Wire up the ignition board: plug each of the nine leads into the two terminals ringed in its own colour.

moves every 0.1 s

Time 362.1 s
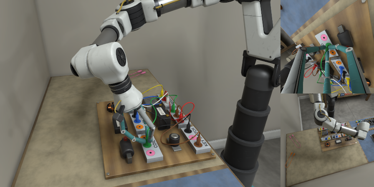C527 R502611384534593511432516572010t500489699i509505700m490506699e490525463

Rt500502501m506497499
Rt500505499i493496498m506497498
Rt500510496i487493495m512493495
Rt500513494i482490492m517491492
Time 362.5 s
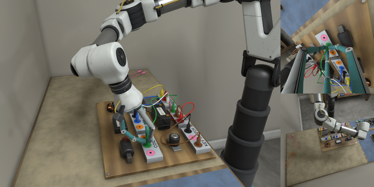C527 R502611384534593511432516572008t500490699i509505699m491505699e490525462

hold
hold
hold
R501503500
R501508500
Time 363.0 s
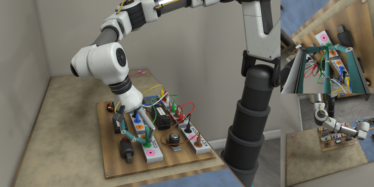C527 R502611384534593511432516572007t500491699i508505699m491505699e490526462

R502512500
R502514500t500513495i482490492m519490492
Rt500516494i481489491m522489490
R502511501t500517493i481488492m526488488
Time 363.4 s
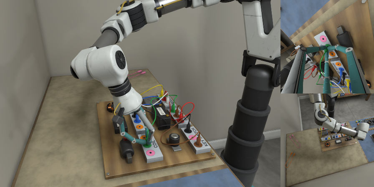C527 R502612384534593511432516572006t500490698i505504696m489504699e490526462

Rt500518493i480488491m525488489
hold
Ri480488492
hold
R503510502
R504511502
R504512502
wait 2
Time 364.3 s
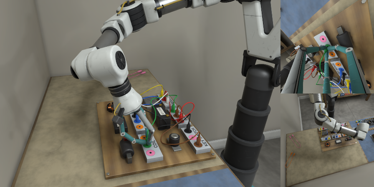C527 R502613384534593511432516572006t500490698i505504696m488503699e490527462

R505513503
R505514503
hold
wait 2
R505514504
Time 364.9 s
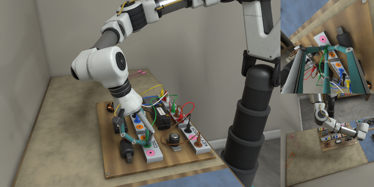C527 R502613384534593511432517572006t500491698i505504696m488503699e490527462

R505515504
hold
R505514504
hold
hold
